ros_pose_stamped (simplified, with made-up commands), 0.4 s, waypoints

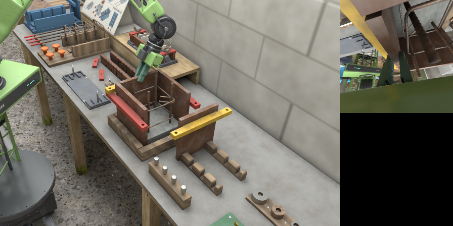R 722 131 199, -29 -38 -88, 80 -59 -1, 14. Base. Camera 1168 -974 950, -21 77 -61, 95 30 5
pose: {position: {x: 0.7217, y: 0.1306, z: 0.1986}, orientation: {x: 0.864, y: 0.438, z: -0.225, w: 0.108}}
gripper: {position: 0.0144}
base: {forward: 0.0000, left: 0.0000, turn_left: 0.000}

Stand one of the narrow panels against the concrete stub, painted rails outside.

pose: {position: {x: 0.7212, y: 0.1305, z: 0.1995}, orientation: {x: 0.864, y: 0.438, z: -0.225, w: 0.105}}
gripper: {position: 0.0294}
base: {forward: 0.0001, left: 0.0000, turn_left: 0.000}
